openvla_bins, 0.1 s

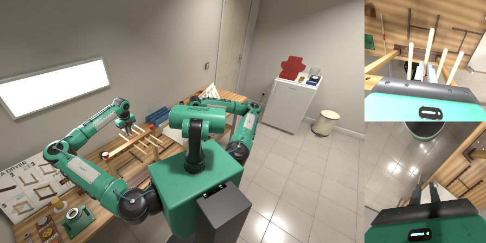R 84 52 1173, 2 81 59, -99 11 -12, 22. L -340 74 1064, 1 81 59, 66 -45 60, 9. Base. Camera 1865, -2 -81 -59

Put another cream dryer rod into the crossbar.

128 128 128 128 128 128 52 134 131 124 128 128 128 18 128 128 128
